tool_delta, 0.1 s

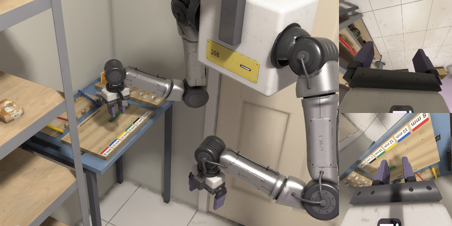R -190 951 1385, 0 100 0, -82 0 -58, 32. L 132 971 960, 0 100 0, 66 0 -75, 94. Base. Camera 1903, 1 57 82, 100 -2 0

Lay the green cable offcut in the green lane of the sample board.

R461479505501499533500 L500500500 B500500500
